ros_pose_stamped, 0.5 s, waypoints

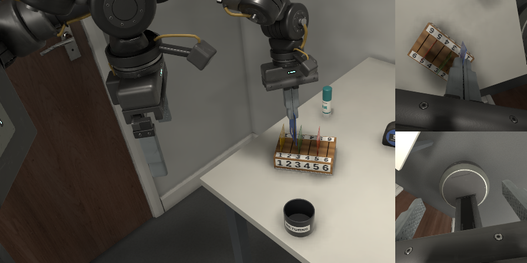R 452 -69 390, 0 0 -100, 0 -100 0, 110. L 689 217 184, 2 -17 -98, -100 -9 0, 0. Camera 561 -513 743, -10 78 -62, 99 -1 -17
right_pose: {position: {x: 0.4520, y: -0.0690, z: 0.3897}, orientation: {x: 1.000, y: 0.000, z: 0.000, w: 0.000}}
right_gripper: {position: 0.1100}
left_pose: {position: {x: 0.6887, y: 0.2174, z: 0.1845}, orientation: {x: 0.737, y: -0.671, z: 0.066, w: 0.059}}
left_gripper: {position: 0.0000}

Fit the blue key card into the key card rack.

right_pose: {position: {x: 0.4519, y: -0.0694, z: 0.3899}, orientation: {x: 1.000, y: 0.000, z: 0.000, w: 0.000}}
left_pose: {position: {x: 0.6934, y: 0.2659, z: 0.1840}, orientation: {x: 0.573, y: -0.815, z: 0.049, w: 0.071}}
left_gripper: {position: 0.0003}
